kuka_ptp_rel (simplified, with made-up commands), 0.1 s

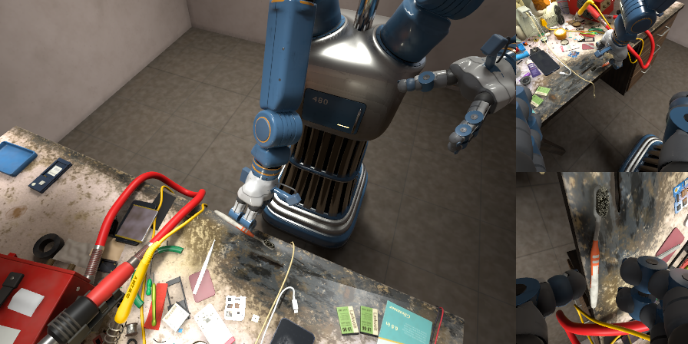R joints -26 66 -23 89 136 -13 -113, 601 -62 72, 41 -7 -91, 89 -16 42, 26, tips 0 -25 108, 15 24 109, -15 24 109. L joints 21 5 -9 140 78 44 -55, 395 197 310, 59 -64 -49, -71 -70 5, 115, tips 0 72 116, 15 -71 117, -15 -71 117. Torso joints 195. Camera 865 88 655, -52 -26 -81, -43 90 -2

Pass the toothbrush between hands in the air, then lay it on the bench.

R: PTP_REL {A1 0.56, A2 1.43, A3 -0.46, A4 -1.74, A5 2.76, A6 0.27, A7 -2.73}
R: GRIP(24.1)
L: PTP_REL {A1 0.03, A2 -0.08, A3 -0.04, A4 0.01, A5 -0.11, A6 0.07, A7 0.08}
